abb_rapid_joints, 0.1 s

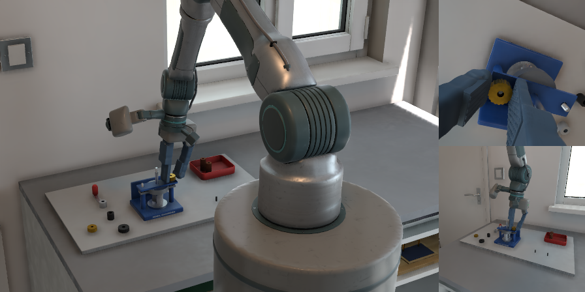R joints 2 57 94 16 31 -20, 608 10 105, -1 14 -99, -6 99 14, 22. Torso joints 370. Base. Camera -914 680 977, 80 -43 -43, -47 -88 1
MoveAbsJ [2.4,57.3,93.9,15.7,30.6,-19.7], vmax, fine, tool0;
g_MoveTo 22.2;
Set_torso [370.3];
Set_base [0.0,0.0,0.0];

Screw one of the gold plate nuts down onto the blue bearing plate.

MoveAbsJ [2.2,56.3,96.8,17.6,24.4,8.2], vmax, fine, tool0;
g_MoveTo 13.2;
Set_base [0.2,0.1,0.0];
